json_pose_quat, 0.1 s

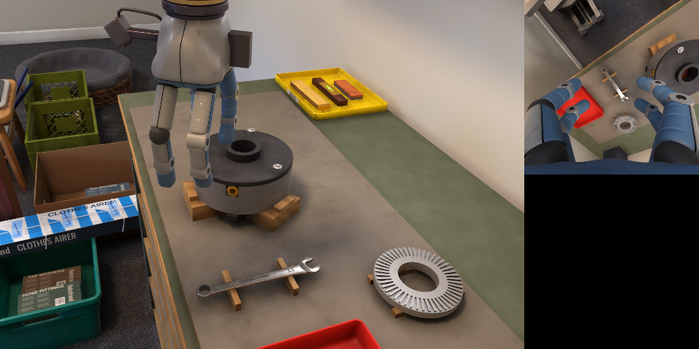R 714 44 221, -1 0 -100, 53 85 -1, 78, tips 18 -51 147, 18 44 146, -18 44 146, -18 -43 146. Base. Camera 617 -377 483, 31 77 -56, 94 -35 4
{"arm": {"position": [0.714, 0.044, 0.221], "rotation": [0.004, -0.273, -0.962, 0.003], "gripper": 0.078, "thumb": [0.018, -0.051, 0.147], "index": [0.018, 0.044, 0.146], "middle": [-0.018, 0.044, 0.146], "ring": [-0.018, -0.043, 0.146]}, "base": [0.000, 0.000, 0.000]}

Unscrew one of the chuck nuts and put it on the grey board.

{"arm": {"position": [0.746, 0.102, 0.206], "rotation": [0.003, -0.348, -0.938, -0.001], "gripper": 0.062, "thumb": [0.018, -0.043, 0.145], "index": [0.018, 0.033, 0.132], "middle": [-0.018, 0.033, 0.132], "ring": [-0.018, -0.033, 0.132]}}
